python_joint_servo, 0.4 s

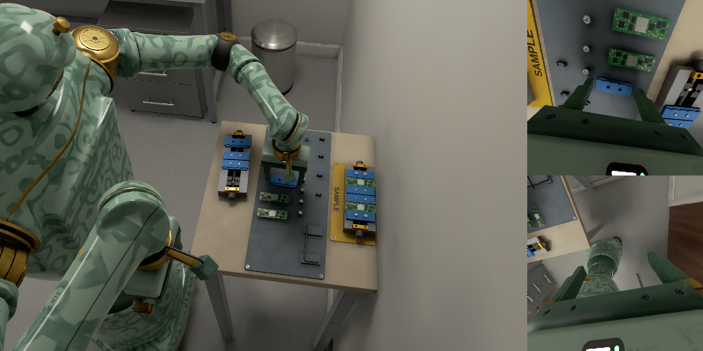R joints 136 54 -95 125 -99 120 -148, 348 -212 1155, 0 0 -100, 0 -100 0, 110. L joints 76 37 -75 95 109 -113 1, 507 182 887, 0 0 -100, -100 4 0, 75. Torso joints 306. Base. Camera 525 -419 1804, -6 55 -83, 99 13 1
right.servo_j([2.374, 0.935, -1.666, 2.184, -1.719, 2.101, -2.590])
right.gripper.move(0.110)
left.servo_j([1.330, 0.641, -1.315, 1.666, 1.910, -1.975, 0.012])
left.gripper.move(0.075)
torso.move(0.306)
base.move(0.000, 0.000, 0.000)

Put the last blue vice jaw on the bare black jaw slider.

left.servo_j([1.293, 0.635, -1.314, 1.649, 1.860, -1.941, -0.019])
